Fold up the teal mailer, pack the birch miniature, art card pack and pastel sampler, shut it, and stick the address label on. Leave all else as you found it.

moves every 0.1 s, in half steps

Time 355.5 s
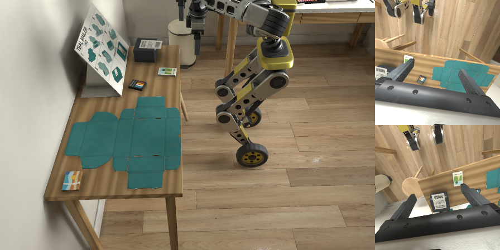C546 R492677599500600501496501400110e508653662 L508674525500600500496500400110e570629490

hold
B500500502
B500500507
B500500514
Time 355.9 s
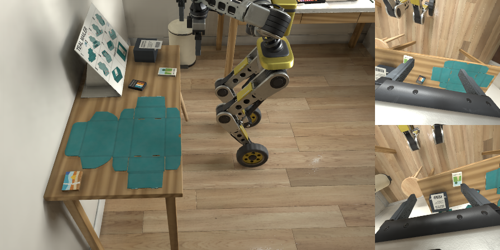C546 R492677598500600501497501400110e508653661 L509674525500600500497500400110e571629489

B500500522
L501500499 B500500529
B500500536
B500500542
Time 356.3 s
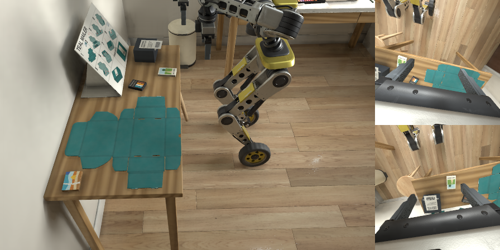C546 R493677588500600501507501400110e504653654 L518674517500600500507500400110e582629488

R500500497 B500500548
B500500553
B500500559
L501500499 B500500564
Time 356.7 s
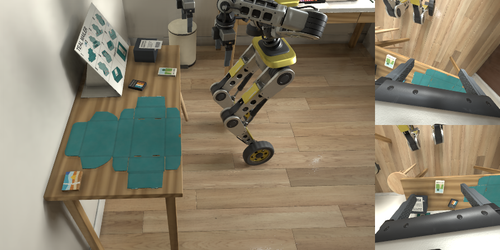C546 R498678571500600501524501403110e498653639 L535674505500600501524501403110e601629488

B500500569
B500500572
B500500575
B500500578
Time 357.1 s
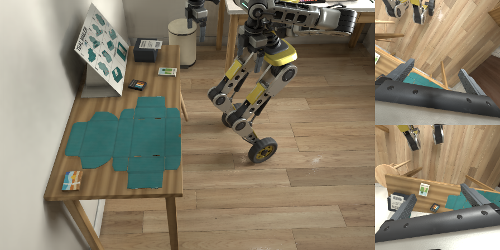C546 R509678551500600501545501411110e493653618 L559674495500600501545501411110e627629493

B500500581
B500500582
B500500583
B500500583
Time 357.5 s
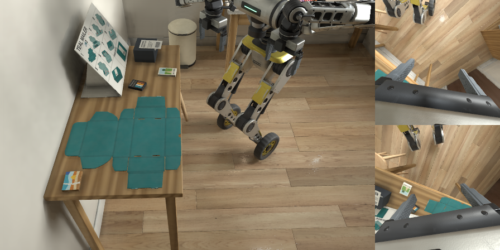C546 R526678532500600501566501425110e494653593 L589674490500600500566501425110e655629505

B500500583
B500500582
B500500580
B500500578
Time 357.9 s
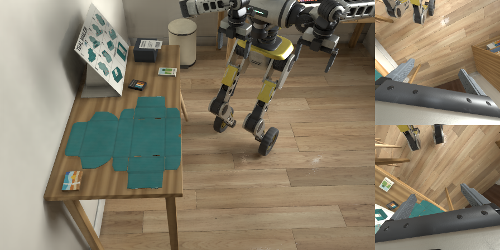C546 R547677518500600501583501444110e501653569 L618674493499600500582501443110e679629524

B500500575
B500500571
B500500567
B500500563
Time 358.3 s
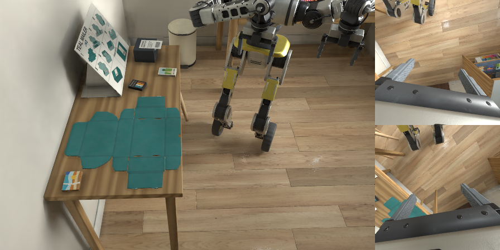C546 R565677511499600501592501460110e512653550 L639674500499600500592501460110e695629545

B500500558
B500500553
B500500547
B500500540
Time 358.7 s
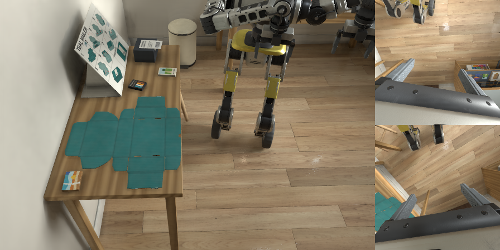C546 R583677508499600501597501477110e523653537 L658674511499600500597501477110e704629563

L499500499 B500500534
B500500527
R499500501 B500500520
B500500513
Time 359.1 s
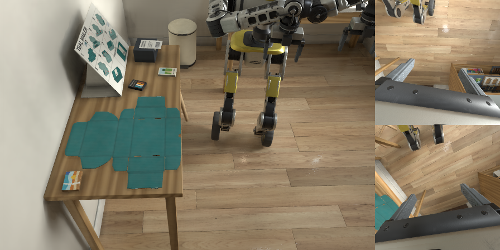C546 R590677508499600500599501485110e529653532 L665674516499600500599501484110e708629573

R497500500 L497500500 B500500506
B503500501
B509500500
B517500500
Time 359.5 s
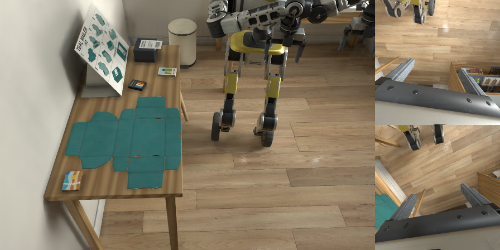C546 R590677505499600500599501485110e529653530 L665673514500600500599500485110e708629572

B525500500
B532500500
B539500500
B545500500
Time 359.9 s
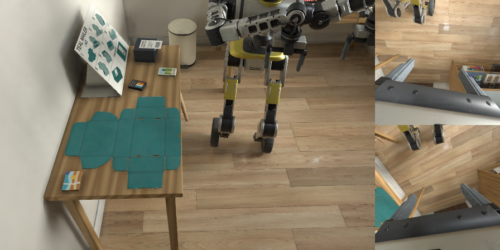C546 R588677493499600500599501485110e527653516 L663674502500600500599500485110e706629559

B551500500
B556500500
B560500500
B563500500
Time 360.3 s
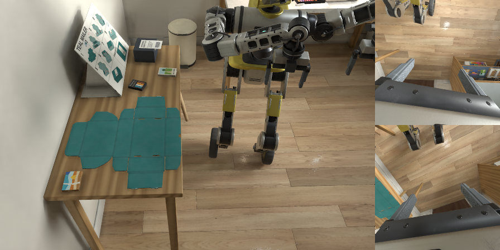C546 R584677465499600500599501485110e524653492 L659674474500600500599500485110e702629535

B566500500
B569500500
B571500500
B571500500
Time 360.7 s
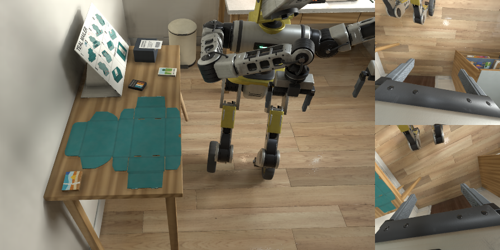C546 R580677439499600500599501485110e519653463 L655674448500600500599500485110e698629505

B570500500
B569500500
B567500499
B564500499
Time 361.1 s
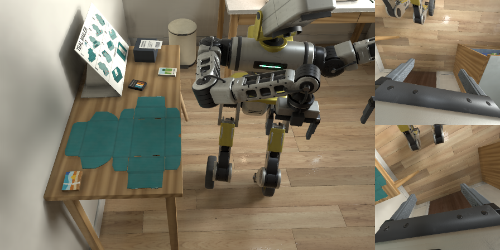C546 R575678405499600501599501485110e515653432 L650674414500600500599500485110e693629475

B560500500
B556500500
B551500500
B545500500
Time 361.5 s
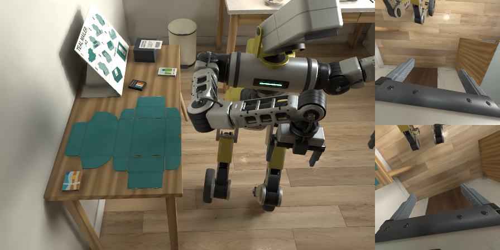C546 R572678384499600501599501485110e511653408 L647674392500600500599500485110e689629450

B538500500
B532500500
B525500500
B518500500
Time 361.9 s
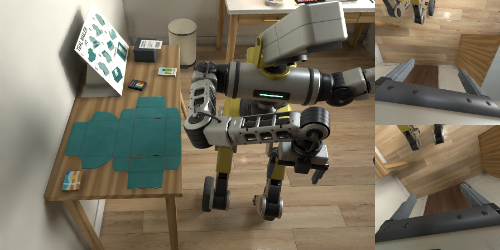C546 R570678369499600501599501485110e509653393 L645674377500600500599500485110e687629436

B510500500
hold
hold
hold
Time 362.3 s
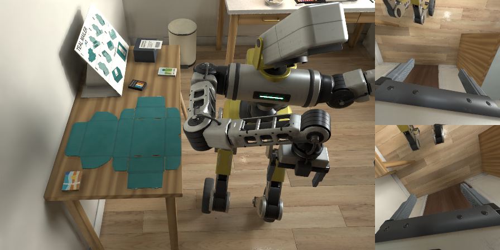C546 R569677368499600500599501485110e509654391 L644674376500600500599500485110e687629433

B501500497
B501500491
B500500483
B499500475
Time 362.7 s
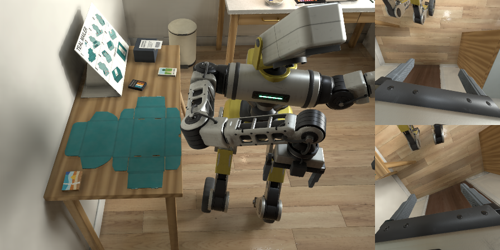C546 R567678367499600501598501483110e506653393 L642674374500600500598500482110e686629430

B499500468
L499500499 B499500461
R497500500 B499500455
B498500448
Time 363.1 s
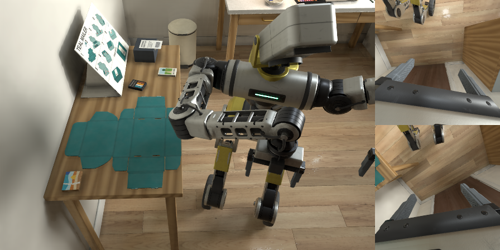C546 R553677369499600501595501469110e498654401 L628674365500600500595500469110e681629418

B498500442
B498500437
L499500499 B498500433
B497500428
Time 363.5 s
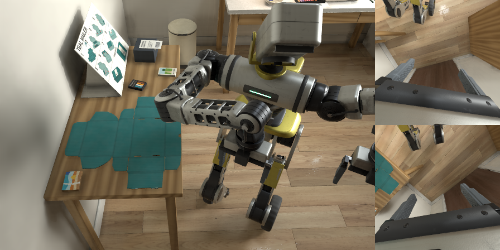C546 R537677375500600501589501454110e487654417 L610674358500600500589500453110e669629399

B497500424
L499500501 B497501422
B498501420
R500500500 B498500418
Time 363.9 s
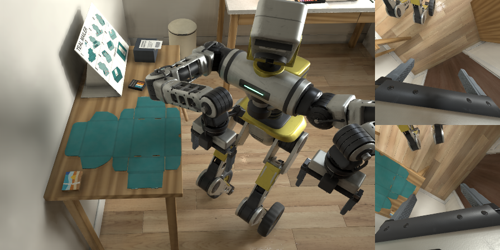C546 R514677389500600501573501432110e478654439 L580674353500600500573500431110e650628378

B497500417
B497500417
B497500418
B497500420
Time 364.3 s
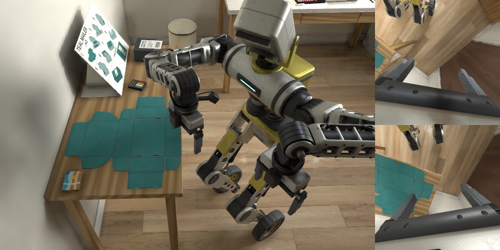C546 R496677407500600501554501416110e474654465 L551674356500600501553500415110e625628363

B498500422
B498500424
B498500428
B497501432
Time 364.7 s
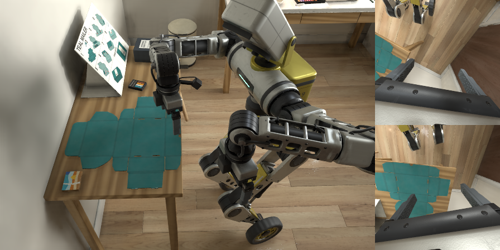C546 R484677427500600501533500406110e476654489 L526674364500600500533500406110e600628354

B497501437
L501500499 B498500442
B499500448
B499500454
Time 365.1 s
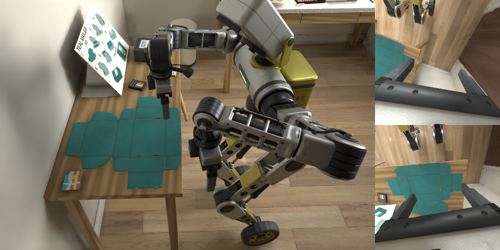C546 R479677441500600501518500402110e481654506 L511674373500600500518500402110e579628351

R501500499 L501500499 B499500460
R501500499 B499500467
B499500475
B499500483
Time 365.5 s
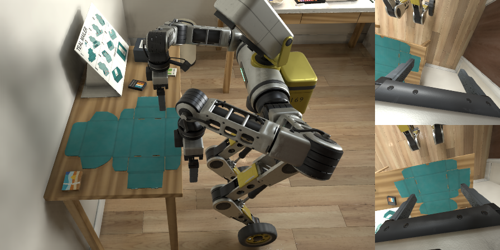C546 R477678452500600501507501400110e486654516 L501674381500600500507500400110e567629352

R500500497 L501500499 B499500490
hold
hold
R502518526500500500460e497498538
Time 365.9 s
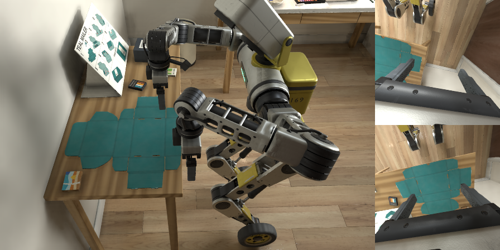C546 R477678453500600501506501400110e487654517 L500674381500600500506500400110e565629352

R504536551500502500460e496496569
R503546565500502500460e499494585
R504548567499500499460e504496584
R506550568499502499460e511494588
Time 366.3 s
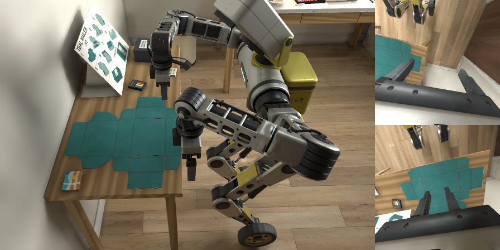C546 R477687465500600500505500400034e487653534 L500674381500600501506501400110e566629352

R504550570500502500466e514500580
R503546568
R503546565
R503540557501502499500
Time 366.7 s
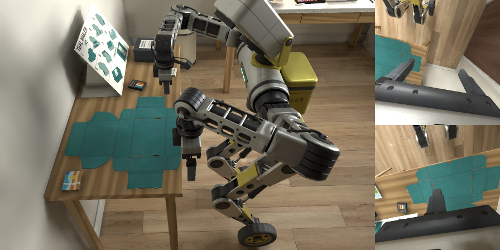C546 R478697480499600500504500400000e490656551 L500674381500600501506501400110e566629352

R504532545
R502518526
R501506507500500500500
hold
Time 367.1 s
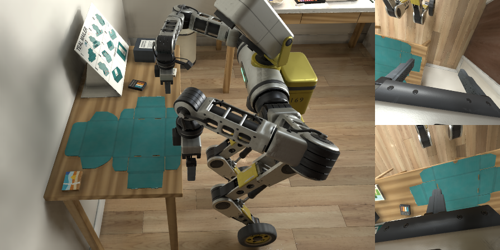C546 R478702486500600500504500400000e492659557 L500674381500600500506500400110e566629352

hold
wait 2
L502502496501498501500
L503504489504494502500
L505508485506490500500e513516491
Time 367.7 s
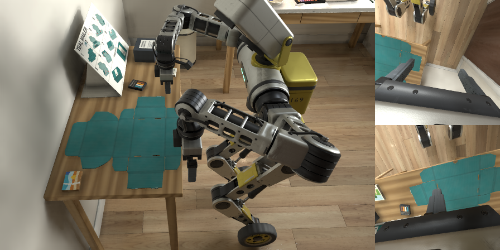C546 R479702486500600500504500400000e492659557 L501674380499600502508502400110e566631351

L506512480507488502500e516518491
L507516478508486503500e520528487
L507520478510484502500e519538482
L506524480511484500500e516544482
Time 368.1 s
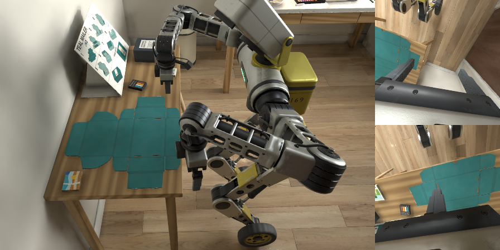C546 R479702486500600500504500400000e492658557 L502677376497600507517508402110e570637348

L505530482513484502500e513550482
L502536487515484502500e511556482
L499540496517486501500e504560483
L494542505517490498500e494564484
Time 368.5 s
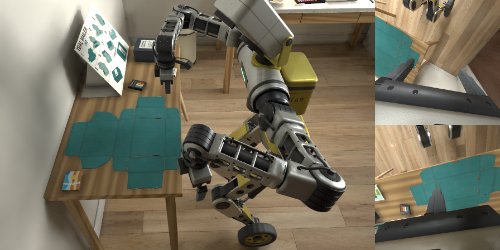C546 R479702486500600500504500400000e492658557 L503684373495598518528519406110e573649344

L488544514516492496500e484570485
L483546523514496498500e472570488
L479544536514500498500
Re501500499 L474538546513502496500e455558498
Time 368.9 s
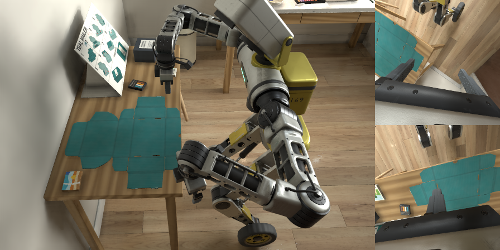C546 R479702486500600500504500400000e492658557 L499695378496595531533531411110e567664341

L470534553510506496500e443554501
L466528561506510497500e433542507
L468524565500512497500e429530511
L469518567496514498500e429516514
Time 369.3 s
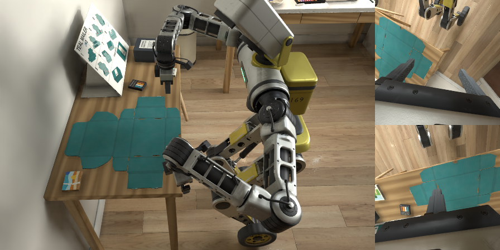C546 R479702486500600500504500400000e492659557 L492701391501594535528533410110e553673343

L472510567494514500500e426504520
L473506563490514501500e430496521
L476504557486514502500e434488523
L481502553484514504500e435480527
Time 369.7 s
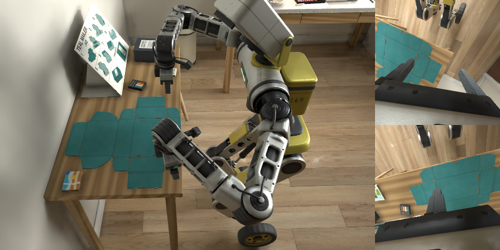C546 R478702486500600500504500400000e492659556 L486703405505596527518526405110e537673347

L483498546483514502500e444476525
L484496539481512503500e448472526
L486496532481510506500e455470525
Re500504500 L489496524483508505500e465470521
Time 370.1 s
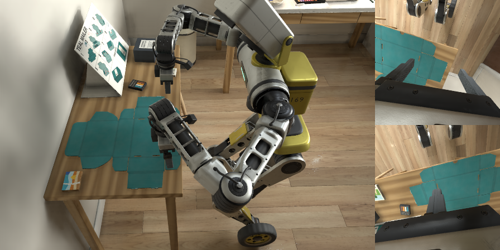C546 R478702486500600500504500400000e492658557 L483703413504599515509514401110e526667353

L491496519486506505500e472472520
L491496514486504505500e475474520
L493496510488504505500e481476518
L495496507493502504500e490484509
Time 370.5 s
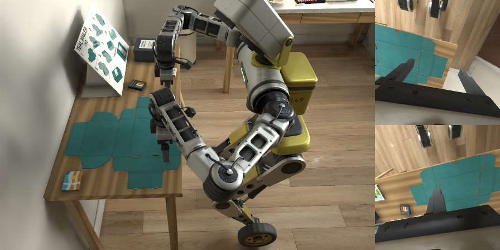C546 R478702486500600500504500400000e492659556 L481702417501600502504502400110e520661357

L498498504496502501500e494490505
hold
hold
hold
R500502500 L500502500
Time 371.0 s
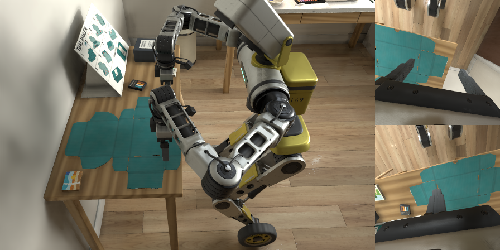C546 R479702486500600500504500400000e492659556 L481702417500600500503500400110e520660358

R499512501e501506501 L500512500e500512500
R500526500e501522501 L500526500e500528500
R500540500e501538501 L500540500e500542500
R500550500e501548501 L500550500e500548500
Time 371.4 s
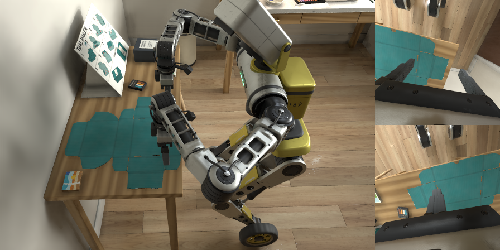C546 R478707486500600500504500400000e492664557 L481707417500600500503500400110e520665358

R500554500e500550503 L500554500e500550500
R500550500e499548501 L500550500e500546500
R500536500e500536500 L500536500e500536500
R500536500e501536501 L500536500e500534500
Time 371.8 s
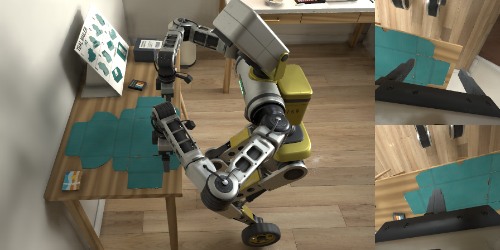C546 R478718486500600500504500400000e492673557 L481718417500600500503500400110e520675358

R500542500e501542501 L500542500e500540500
R500544500e500544500 L500544500e500544500
R500540500e500542500 L500540500e500542500
R500530500e500536500 L500530500e499538501
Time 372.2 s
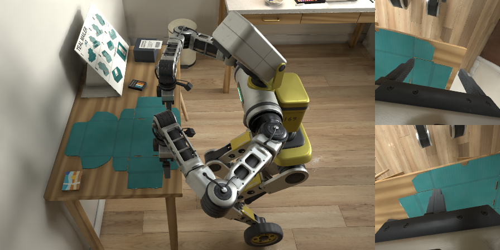C546 R478728486500600500504500400000e492683557 L481728417500600500503500400110e520684358

R500516500e500522500 L500516500e499524501
hold
hold
hold
hold
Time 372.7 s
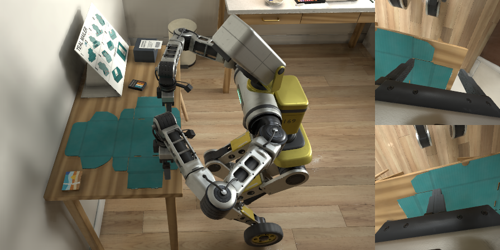C546 R478729486500600500504500400000e492685557 L481729417500600500503500400110e520687358

R500504500 L500504500500500500460
R500518500 L500514500500500500460
R499532501 L500526500500498500460
R497540500499500499500 L501530499500498500460
